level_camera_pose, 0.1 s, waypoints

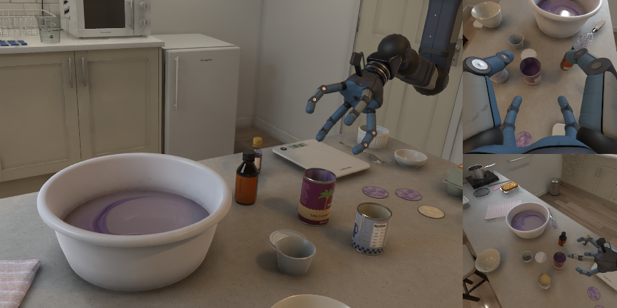R 237 317 939, -57 59 -57, -21 57 80, 113, tips 0 -65 147, 64 0 147, 0 64 147, -64 0 147. Base. Camera 1405, 2 38 92, 100 -6 0
R559579485443559443479557580113t500500500i500500500m500500500r500500500 B500500500

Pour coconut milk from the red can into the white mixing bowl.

R559579485443559443479557579113 B509420596
